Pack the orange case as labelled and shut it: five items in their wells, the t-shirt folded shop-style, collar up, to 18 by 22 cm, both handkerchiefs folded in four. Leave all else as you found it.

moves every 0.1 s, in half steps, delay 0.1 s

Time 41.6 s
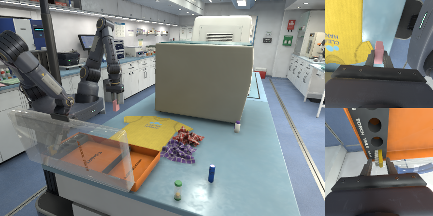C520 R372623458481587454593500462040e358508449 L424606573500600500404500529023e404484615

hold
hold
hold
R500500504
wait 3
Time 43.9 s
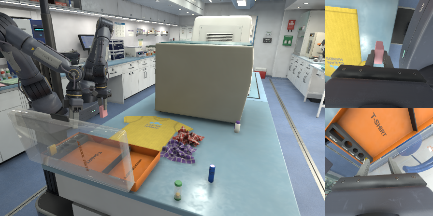C520 R403594459491598482556490418054e344494462 L409606543500600500407500537023e409486590

R545484489509530491500 L475504452
R543486489509532491503 L475504452
R543486489509532493500 L475502452
R543488489509530493500 L477502454
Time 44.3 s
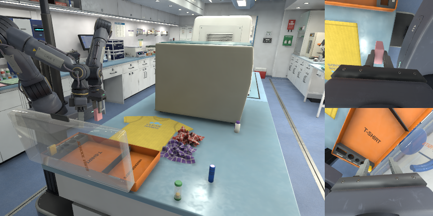C520 R413591456494599490534493406057e348496459 L404607532500600500407500537023e409488580

R543490489509530491500 L477504454
R543492491509530491503 L477504454
R541494491507530492500 L477502454
R539496491505530492500 L479502457
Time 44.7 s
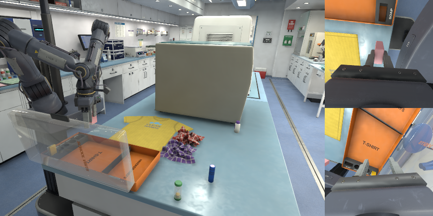C520 R423590453499600498511498401060e352499456 L399608522500600500407500537023e407491572

R543498489503532492500 L477502454
R543498489500532494500 L477502452
R541498489498530494500 L477502452
R541496491498532494500 L477502454
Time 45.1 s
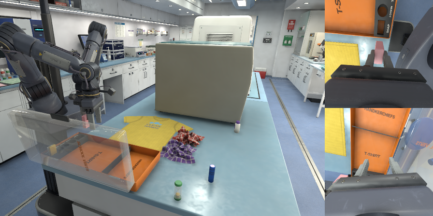C520 R432590450503600500487500401060e358502455 L394609511500600500407500537023e405494563

R539498491498532494500e526514494 L479502457
R535498492498532494500e522514495 L482502465
R529498492498532494500 L486502473
R524496494496532494500 L489504481
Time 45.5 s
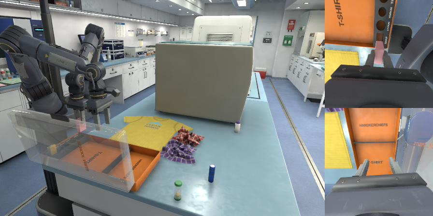C520 R440590448507600497464500407060e363504455 L390610502500600500407500537023e403498557

R518498495496532494500 L493508488
R514498497496530494500 L494514494
R508498497496528496500 L498516498
R506496498498524496500 L498516500
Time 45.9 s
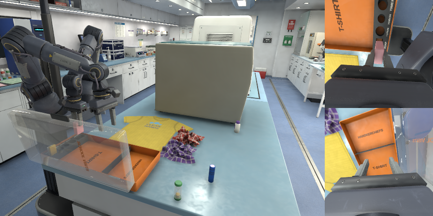C520 R444590446510599493443500418060e365504456 L389613499500600500407500537023e402500554

R502498500498518496500 L498512500
R500498502498512498500 L500508502
L500504502
R500498502
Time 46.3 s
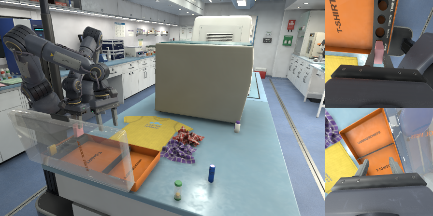C520 R445589445511599491433500426060e366503457 L389615499500600500407500537023e402501552

hold
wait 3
L500498504
R500498504 L500498506
L500500506
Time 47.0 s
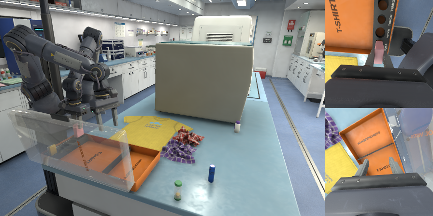C520 R445589445511599491433500426060e366503457 L389615499500600500407500537023e402501552

hold
R498496504
hold
hold
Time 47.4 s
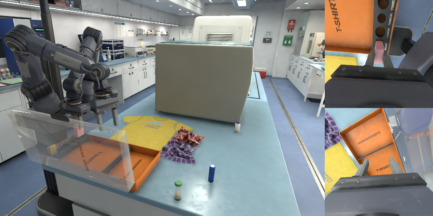C520 R445589446511599491433500426060e366503457 L389616499500600500407500537023e402501552

L500502504
L500506504
L500508504
L500508502
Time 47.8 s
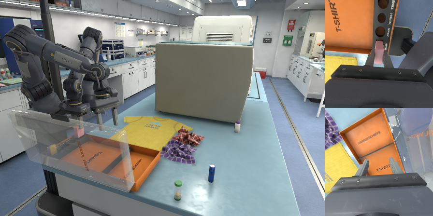C520 R445589446511599491433500426060e366503457 L389617499500600500407500537023e402501552

L500510502
L500510502
L498510502
L498510502
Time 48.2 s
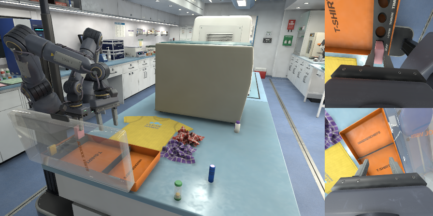C520 R445589446511599491433500426060e366503457 L389620499500600500407500537023e402503550

L498510502
L500508504
L500508504
L500510502
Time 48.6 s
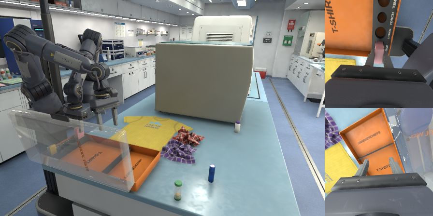C520 R445589446511599491433500426060e366503457 L389622499500600500407500537023e402504549

L500510502
L500510502
L498510502
L498508502
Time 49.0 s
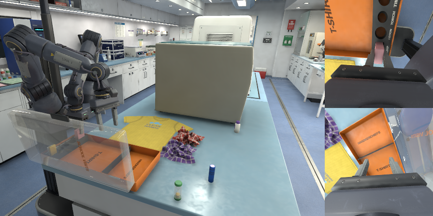C520 R445589446511599491433500426060e366503457 L389624499500600500407500537023e402505547

L500510502
L500510502
L500508502
L500498502
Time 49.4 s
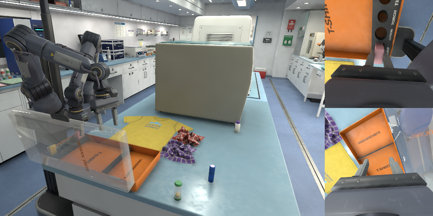C520 R445589446511599491433500426060e366503457 L389626499500600500407500537023e402506546

hold
hold
L498498502
hold
hold
L500500504500500500514
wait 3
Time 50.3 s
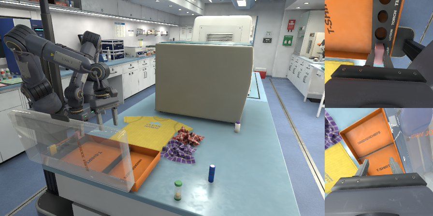C520 R445589446511599491433500426060e366503457 L389626499500600500407500537023e402506546

hold
L498498502
hold
hold
L500476502
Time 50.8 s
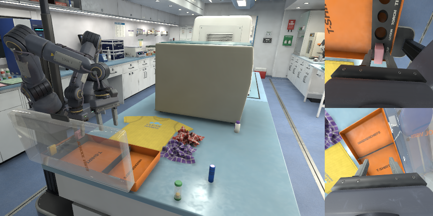C520 R445589446511599491433500426060e366503457 L389626499500600500407500537037e402506546

L500452504500500500504
L505438510500494500500
L515434515498486500507
L534444526498478500500
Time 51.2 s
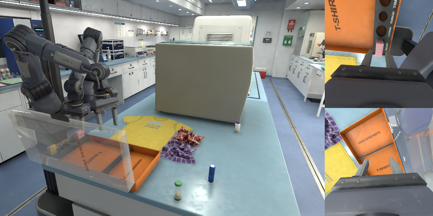C520 R445589446511599491433500426060e366503457 L392613501500600499405500531044e403499554

L558458538500472500500
L573470545502470500500
L579476547500470500505
L581482547500472500500
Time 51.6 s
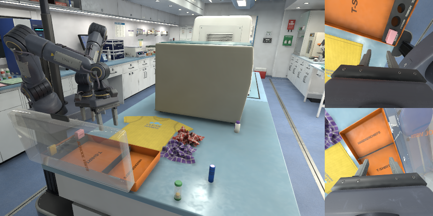C520 R445589446511599491433500426060e366503457 L405607509500600500401500511049e408494566

L585486546500470500500
L580490539498470498500
L574492533494470496500
L574492531492468495500
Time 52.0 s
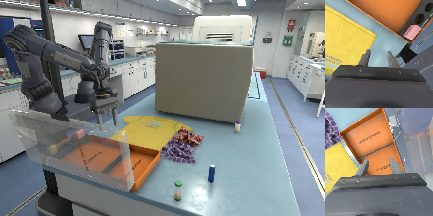C520 R445589446511599491433500426060e366503457 L423605518501600497401501489049e412492575

L570494529490468493504
L570494527490470493500
L568494527490470493505
L571494525490468493500
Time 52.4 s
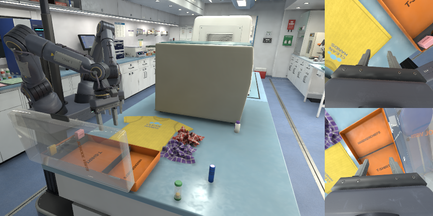C520 R445589446511599491433500426060e365503457 L441603524508599491407504463054e414491582

L567496522490468493500
L567496522490468493500
L567496520490470493500
L569494521490470493500
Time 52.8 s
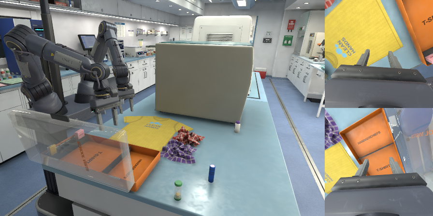C520 R445589446511599491433500426060e365503457 L454603528514598487417504444054e416491584

L569496519492468493503
L571496517490468493500
L569496515490470493504
L571496515490470493500
